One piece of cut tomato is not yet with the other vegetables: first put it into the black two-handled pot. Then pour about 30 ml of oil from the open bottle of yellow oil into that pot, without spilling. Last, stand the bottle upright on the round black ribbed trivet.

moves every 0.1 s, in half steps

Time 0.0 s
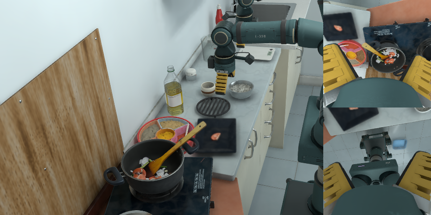C533 R568685656500600500538500592087e652634669 L536680560500600500462500408087e615634532

L500500500500500500462
R496504502 L500506509500504500500
R492508507501500503500 L497516521500510500500
R485514514501498505500 L493530544500518500500
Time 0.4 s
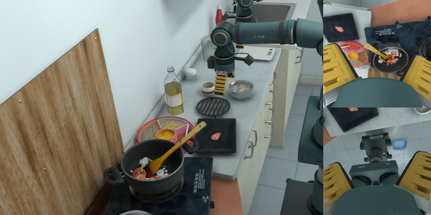C533 R567686657499600500538500592087e651634669 L535683562500600500457500410082e615634532

R477522519502498508500 L491542564500526500500
R470530524502496508500 L490552582500534500500
R464534530503496511500 L489556588500536500500
R460538535505496512500 L490560591500538500500
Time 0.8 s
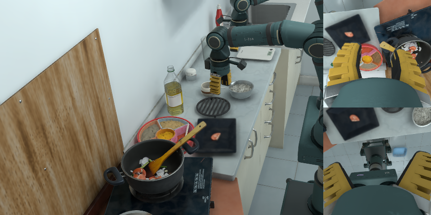C533 R560693662492600502536501593087e648635670 L533694580501600500437500422050e607635537

R459540536505496515500 L490562591500540500500
R456542537505496515500 L489562593502540501500
R456542537504496514500 L489562593502540501500
R456544537504496514500 L491564589500540500500
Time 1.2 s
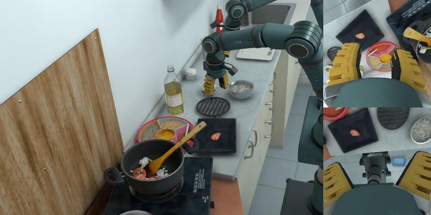C533 R551702670482598505533501595087e643637672 L531707599500600500417500444050e596638546

R456542537504496516500 L491568585500540500500
R456542537505496515500 L493572577502540501500
R457540535505496515500 L494574570502540501500
R456542537505496515500 L497582565502540501500
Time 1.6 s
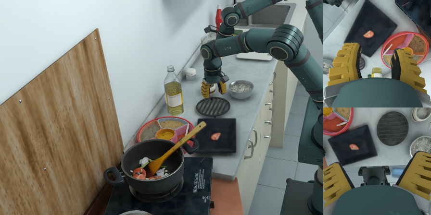C533 R541711678472596508530501595087e637641674 L529723615500600500404500471050e584644556

R456542537505494515500 L497584558502538501500
R456542537503494515500 L500588553500540500500
R456542537503496515500 L501592547500540500500
R456542537505496515500 L502598540500540500500
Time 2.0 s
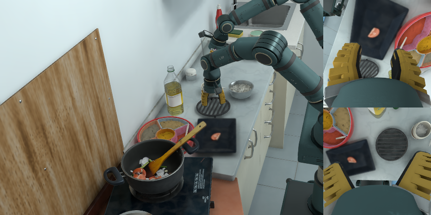C533 R532720686462592509526501596087e631645677 L529742626501600500400501500050e574652565

R456540537505496515500 L504600534502540501500
R458540534505496515500 L506600529502540501500
R462538534504496514500 L507600527502538501500
R467532530503496511500 L506596526500536500500
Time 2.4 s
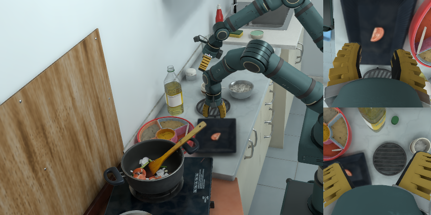C533 R523728693453588511523501597087e624650680 L531763632500600500404500529050e565662573

R472528525504498509500 L505590524500534500500
R478520518502498508500 L505572519502528501500
R485514510501498505500 L505550512502518501500
R492506507 L503526506499510502500
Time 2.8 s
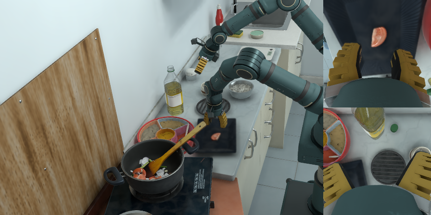C533 R519732696449585511521500598087e620654682 L532777636500600500411500545050e560672579

L501510503
hold
hold
L498502499
L498512499
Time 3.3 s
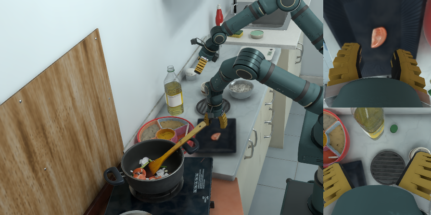C533 R519732696449585511522500598087e620655682 L531778636500600500411500546050e560673580

L497526498500498500500
L494544499500496500500
L494556499500494500500
L496556500
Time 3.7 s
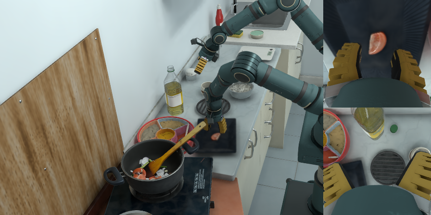C533 R519732696449585511522500598087e620655682 L530786636500600500410500544050e557678582

L497548498500496500500
L498534499
L501524498
L500512500
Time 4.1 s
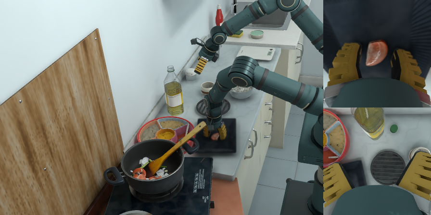C533 R519732696449585511522500598087e620655682 L530794636500600500409500542050e556683585

hold
hold
L500500500500500500490
L500500500500500500490
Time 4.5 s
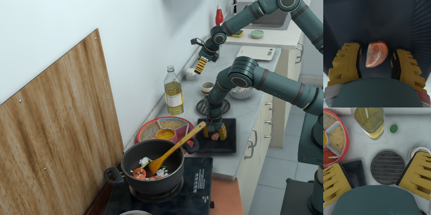C533 R519732697449585511522500598087e620655682 L530795636500600500409500542050e556683585

L500500500500500500490
hold
L500502500500500500487
hold
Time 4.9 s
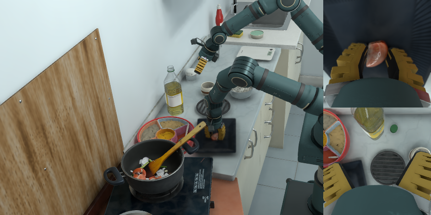C533 R519732696449585511522500598087e620655682 L530794636500600500409500542033e556683585

hold
hold
hold
hold
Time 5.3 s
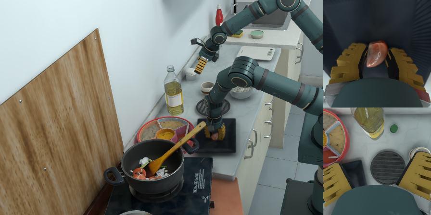C533 R519732696449585511522500598087e620655682 L530794636500600500409500542032e556683585

R499500502501500505500 L500486500
R496500502501500510500 L498466499
R496498502503500515500 L498436499
R495496504504500521500 L498416496
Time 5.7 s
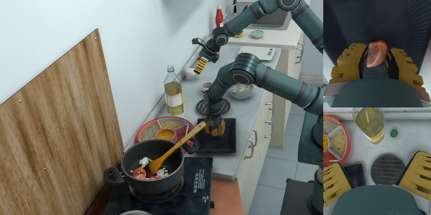C533 R518732697442580513522500598087e621654681 L530785635500600500409500542032e557679583

R494496506507500527500 L493402492
R493496508508500530500 L490396485
R493496505508500530500 L490394485
R493496505506500531500 L488394484
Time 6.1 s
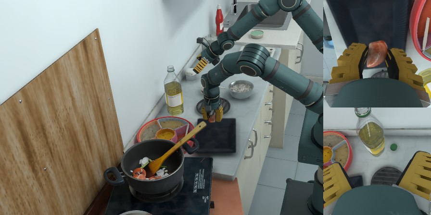C533 R517731698426565516521500598087e620650674 L528763633500600500409500542032e563666574

R493496505506500531500 L488394484
R492494509507500532500 L485394482e525460459
R492494509509500533500e465510448 L482396476500500500500e524466458
R492494509509500533500 L474402465499502502500
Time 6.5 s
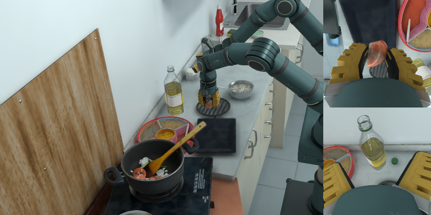C533 R515730700413545519521500598087e613650662 L524740628499600500409499542032e568657566

R492496507507500532500 L467410453
R493494508506500533500 L457418441500502504500
R493496508506502533500 L449434432499504506500
R492496507509500533500 L444448424499506506500
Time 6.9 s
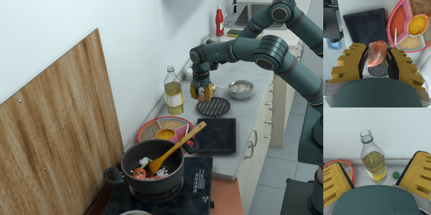C533 R514729702405522521522500598087e608655659 L515724615496600500411496545032e573652557

R491496508507498532500 L439462417499506506500
R491496508506496531500e471534506 L437474416498506508500
R488496509505492532500 L436484411497506510500
R485496505504486530500 L438492412498504508500
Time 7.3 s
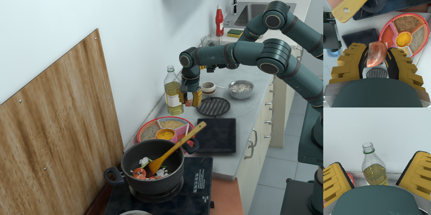C533 R511728703401499517517501599087e602662661 L502719596490600499413492549032e574652550

R483500509501482526500 L434496410498504508500
R483500506500478525500 L435498412497506510500
R482500508499474522500 L434500410497506510500
R483500506498472520500 L434498410500506509500
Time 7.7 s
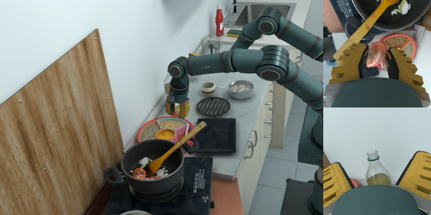C533 R508728705402483501500503600087e597671668 L488718578484599498416488552032e572655544

R483500506497472517500 L434498410500506509500
R483502506498472515500 L434500410497506510500
R482500508498470515500 L435508412497506510500
R483502506498472515500 L437518420498506508500
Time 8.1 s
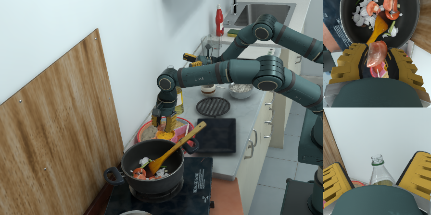C533 R504728706406471481479503598087e594680675 L475719559478598498419483556032e567661539

R483502506497472517500 L438534428499504506500
R483500506497472517500 L441552441499504506500
R485500505499476513500 L450568455
R488502505500480512500 L456576468
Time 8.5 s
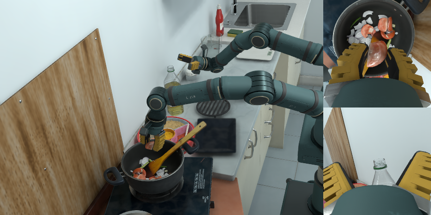C533 R500728707415461465461501592087e592693681 L463731547475597498421481558032e559673537

R492500502500486509500 L464580479
R494502503499490506500 L468578487
L477560492
L487538495
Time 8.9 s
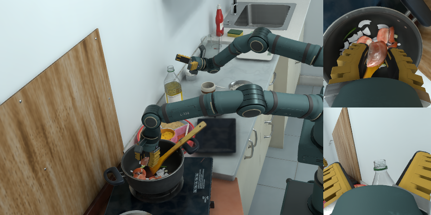C533 R499729708419458460455500589087e591699684 L457745544475597497421481558032e553685538

L495518497
L498506499
hold
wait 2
R500508500e498510496 L500508500e501508494
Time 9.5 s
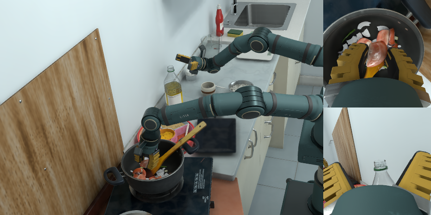C533 R499728708419458460455500590087e591699684 L457747544475597497421481558032e552687538

R500524500e498526496 L500524500e501524494
R500542500e498542499 L500544500500500500500e501538498
R499554502e499552502 L499554502e500544500
R500548500e499548502 L499546502e500542500
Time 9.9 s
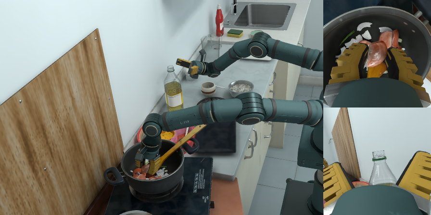C533 R499736708419458460455500590087e591707683 L456755544475597498421481558032e552694537

R500540500e500542500 L501540498e501540498
R501536498e500540500 L501538498e501540498
R500542500e500544500 L500544500e500542500
R500540500e500542500 L499542502e500540500
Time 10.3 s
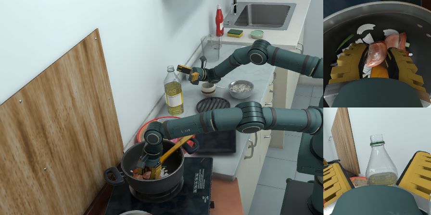C533 R499745708419458460455500590087e591716683 L457764544474597497421481558032e552702537

R500532500e501534498 L500532500e502536501
R500514500e501518498 Le502522501
hold
hold
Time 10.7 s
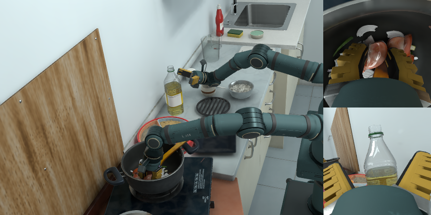C533 R499749708419458460456500590087e591720683 L457767544475597497421481558032e552708538

hold
hold
L500502500
hold
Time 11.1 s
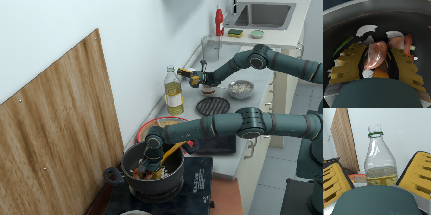C533 R499749708419458460456500590087e591720683 L457767544475597497421481558032e552707538

hold
hold
L500502500500500500511
hold
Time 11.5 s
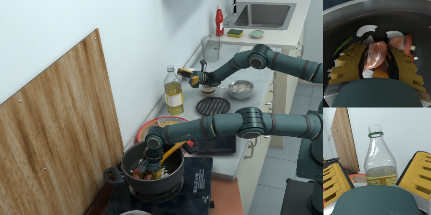C533 R499749708419458460456500590087e591720683 L457767544475597497421481558032e552707538

hold
hold
hold
hold
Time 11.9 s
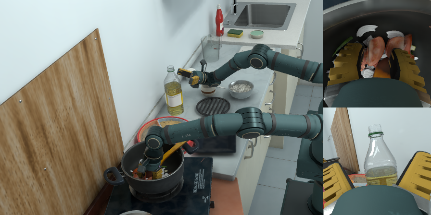C533 R499749708419458460456500590087e591720683 L457768544475597497421481558044e552708538

hold
hold
hold
hold
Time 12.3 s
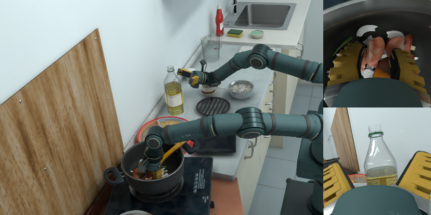C533 R499749708419458460456500590087e591720683 L457768544475597497421481558044e552708538

hold
hold
hold
hold
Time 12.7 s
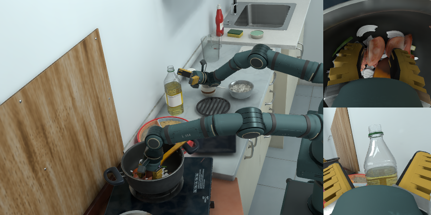C533 R499749708419458460456500590087e591720683 L457768544475597497421481558044e552708538

hold
hold
hold
hold
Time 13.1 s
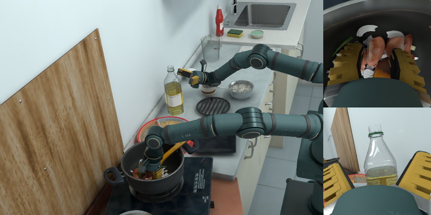C533 R499749708419458460456500590087e591720683 L457768544475597497421481558044e552708538

hold
hold
hold
hold
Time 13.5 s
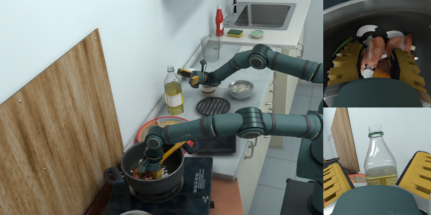C533 R499749708419458460456500590087e591720683 L457768544475597497421481558044e552708538

hold
hold
hold
hold
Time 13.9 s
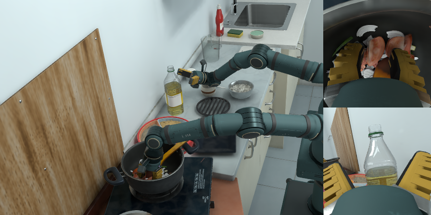C533 R499749708419458460456500590087e591720683 L457768544475597497421481558044e552708538

hold
hold
hold
hold
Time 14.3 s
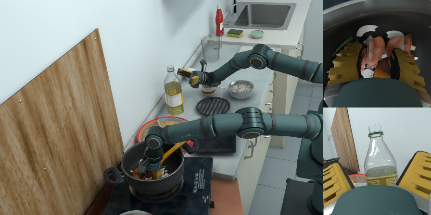C533 R499749708419458460456500590087e591720683 L457768544475597497421481558044e552708538

hold
hold
hold
hold
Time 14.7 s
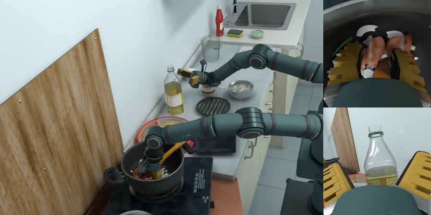C533 R499749708419458460456500590087e591720683 L457768544475597497421481558044e552708538

hold
hold
hold
hold
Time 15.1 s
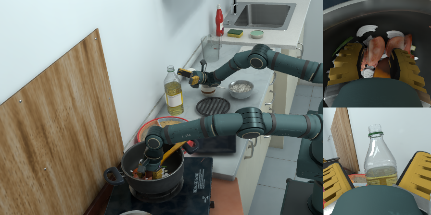C533 R499749708419458460456500590087e591720683 L457768544475597497421481558044e552708538

hold
hold
hold
hold
hold
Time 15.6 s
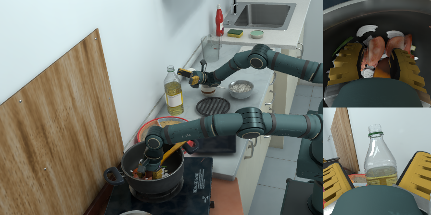C533 R499749708419458460456500590087e591720683 L457768544475597497421481558044e552708538

hold
hold
hold
hold
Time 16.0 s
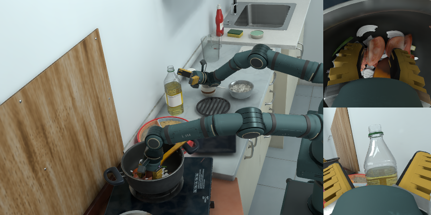C533 R499749708419458460456500590087e591720683 L457768544475597497421481558044e552708538

hold
hold
hold
hold
hold
